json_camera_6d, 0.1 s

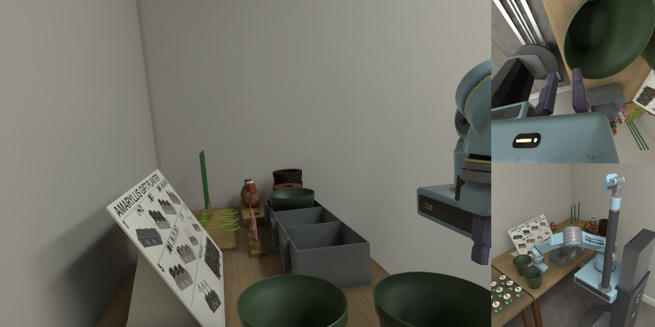R 302 114 414, -4 99 11, -100 -3 -9, 24. Base. Camera 369, -9 -99 -12
{"arm": {"position": [0.302, 0.114, 0.414], "rotation": [0.082, 0.116, -0.990, -0.996, -0.026, -0.086], "gripper": 0.024}, "base": [0.000, 0.000, 0.000]}

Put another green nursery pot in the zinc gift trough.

{"arm": {"position": [0.301, 0.124, 0.415], "rotation": [0.083, 0.122, -0.989, -0.996, -0.019, -0.086], "gripper": 0.024}, "base": [0.000, 0.000, 0.000]}
